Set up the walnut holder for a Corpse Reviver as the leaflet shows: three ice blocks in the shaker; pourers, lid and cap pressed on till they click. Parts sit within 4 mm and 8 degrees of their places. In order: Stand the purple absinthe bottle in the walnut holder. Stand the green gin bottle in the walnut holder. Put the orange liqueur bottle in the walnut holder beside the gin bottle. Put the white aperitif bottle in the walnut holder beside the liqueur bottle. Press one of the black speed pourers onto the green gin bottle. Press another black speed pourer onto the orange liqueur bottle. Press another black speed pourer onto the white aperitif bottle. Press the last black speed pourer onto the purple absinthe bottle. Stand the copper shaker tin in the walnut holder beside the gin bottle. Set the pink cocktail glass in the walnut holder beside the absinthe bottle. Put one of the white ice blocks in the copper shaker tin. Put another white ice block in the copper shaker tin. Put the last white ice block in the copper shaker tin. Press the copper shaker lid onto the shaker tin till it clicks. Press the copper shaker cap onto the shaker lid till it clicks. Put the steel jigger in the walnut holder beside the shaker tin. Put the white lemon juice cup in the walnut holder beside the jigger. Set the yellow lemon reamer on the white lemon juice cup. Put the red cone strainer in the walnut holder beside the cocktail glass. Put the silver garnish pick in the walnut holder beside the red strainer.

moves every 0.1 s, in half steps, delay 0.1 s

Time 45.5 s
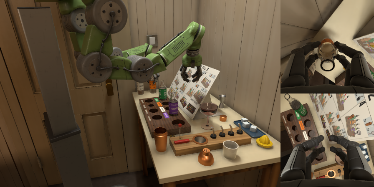C521 R563574475507592538598500482009t518487644i518512644m482512644r482489644e494542419 L517609587511598513575500433033t519525646i518475646m482475646r482525646e454544525

R546470411507518498500t500494502i500508503m500508503r500491503 L498494499
R535476431504510498500t500495502 L500480497
R523484452r500491503 L504464488
R509492476 L518454465498496499500
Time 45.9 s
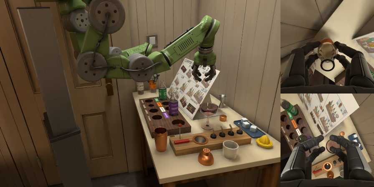C521 R572568459512590541596501471017t518483646i518516646m482516646r482484646e495540414 L517607587512598513575500433033t519525646i518475646m482475646r482525646e454544525

L533448440498490499500t499486495i500522492m500522492r500477492
L546446414498482499500t499485495i500523491m500523491r500476491
L557446397498476496500
L564450392497472495500t500485495i500523492
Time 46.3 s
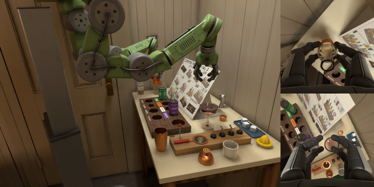C521 R573567457512590541596500471020t518482647i518518646m482518646r482482647e496539413 L527595570512598514582498443033t518525646i518476646m482475646r482525646e457541517

L567454392497470495500
R498498499 L568460390498470496500
L564466389498470496500
L552472385497468495500
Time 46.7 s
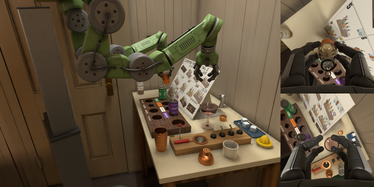C521 R573567457512590541596500471020t518482647i518518646m482518646r482482647e496539413 L542587546512598515593495463033t519525646i518476646m482475646r482525646e464539509

L534480378497468495500
L504496380497470495500
L473514391497470495500
R496498499 L444534414497472495500
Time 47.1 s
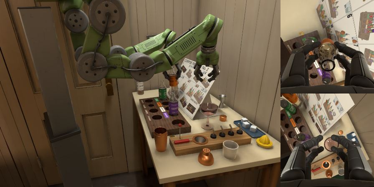C521 R574568457512590541596500471020t518482647i518518646m482518646r482482647e496539413 L545587521512598516598491485033t519525646i518476646m482475646r482525646e462542499

L428546439498478496500
L432544463498486499500
L451532481
L475516493
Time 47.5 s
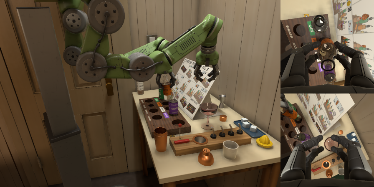C521 R573567456512590541596500471020t518482647i518518646m482518646r482482647e496539413 L533595512512598517599488497033t519525646i518476646m482475646r482525646e451549495

L490504500500500500500
L497498500
hold
hold
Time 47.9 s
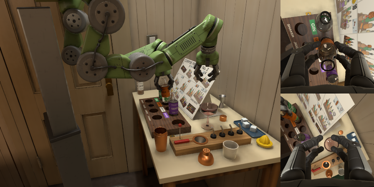C521 R574568457512590541596500471020t518482647i518518646m482518646r482482647e496539413 L531597511512598517599489497033t519525646i518476646m482475646r482525646e448550494

hold
R494496501
R495496503 L496496502
hold
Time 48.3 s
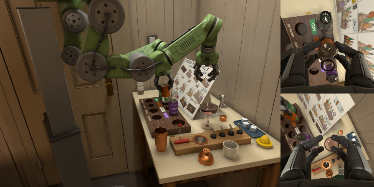C521 R573567457512590541596500471020t518482647i518518646m482518646r482482647e496539413 L531597512512598517599489497033t519525646i518476646m482475646r482525646e448550494

hold
hold
R496498499e497490500 L497508500498500499500e499494502
Re497492500 L497518500497500497500e497492500
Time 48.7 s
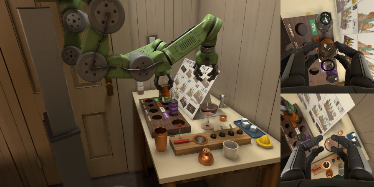C521 R573567457512590541596500471020t518482647i518518646m482518646r482482647e496538413 L531597512512598517599488497033t519525646i518476646m482475646r482525646e448550494

L496518502
L494512501
L493504499
L490500500500500500500
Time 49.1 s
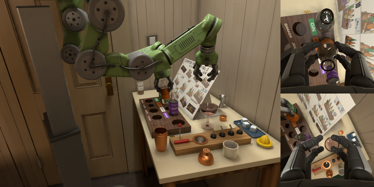C521 R573567457512590541596500471020t518482647i518518646m482518646r482482647e495538413 L530601512513598515599488497033t519525646i518476646m482475646r482525646e446550494

L494498501499500504500
L503496500500500510500
L508500499500500513500
L511502499500500513500
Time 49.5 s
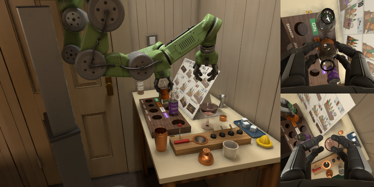C521 R573567457512590541596500471020t518482647i518518646m482518646r482482647e495538413 L531601512508599515600492497033t519524646i518476646m482475646r482525646e448549495

L510502498501500508500
L506504499501500506500
L498512499
L497516500
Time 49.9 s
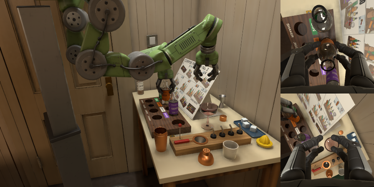C521 R573567457512590541596500471020t518482647i518518646m482518646r482482647e495538413 L533603512501599515600499497033t519525646i518476646m482475646r482525646e455547495

L497518500
L497514500
L497508500i501522492m501523492r501475491
L498504499
